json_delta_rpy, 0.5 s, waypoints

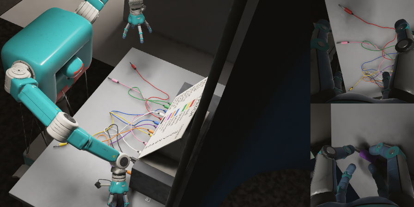R 627 -429 23, 35 -61 -71, 38 78 -49, 39, tips 0 -27 123, 25 0 123, 0 26 123, -27 0 123. L 290 357 297, 16 0 -99, 69 71 11, 126, tips 0 73 123, 73 0 123, 0 -73 123, -73 0 123. Base. Camera 898 -1080 1513, -19 64 -74, 90 42 13

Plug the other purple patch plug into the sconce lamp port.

{"right": {"position": {"x": -3.5, "y": 1.2, "z": -1.0}, "rotation": {"roll": 0.0, "pitch": 0.1, "yaw": 0.5}, "grip": 0.33, "thumb": {"thumb_x": 0.0, "thumb_y": -0.1, "thumb_z": 0.0}, "index": {"index_x": 3.9, "index_y": 0.0, "index_z": 2.0}, "middle": {"middle_x": 0.0, "middle_y": 1.7, "middle_z": 0.3}, "ring": {"ring_x": 0.1, "ring_y": 0.0, "ring_z": -0.2}}, "left": {"position": {"x": 0.4, "y": -0.1, "z": 0.0}, "thumb": {"thumb_x": 0.0, "thumb_y": -0.4, "thumb_z": -0.3}, "index": {"index_x": -0.1, "index_y": 0.0, "index_z": 0.1}, "middle": {"middle_x": 0.0, "middle_y": 0.1, "middle_z": 0.1}, "ring": {"ring_x": 0.1, "ring_y": 0.0, "ring_z": 0.1}}, "base": {"forward": 0.1, "left": 0.0, "turn_left": 0.0}}
